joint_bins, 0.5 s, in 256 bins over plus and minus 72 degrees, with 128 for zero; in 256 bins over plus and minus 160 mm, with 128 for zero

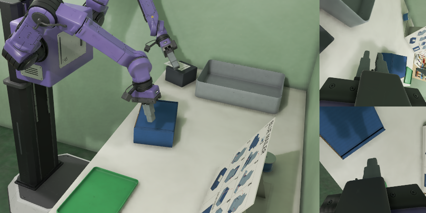R joints 144 16 21 98 -23 -47 -42, 572 -179 906, 25 7 -97, 97 -9 24, 0. L joints 163 19 -22 132 -92 39 76, 487 296 900, 68 -41 -61, 16 -73 66, 16. Torso joints 649. Base. Camera 1028 -1306 1670, -30 81 -51, 92 39 7

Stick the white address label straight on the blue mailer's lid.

128 128 128 128 128 128 128 0 132 123 100 138 119 157 131 82 128 128 128 128
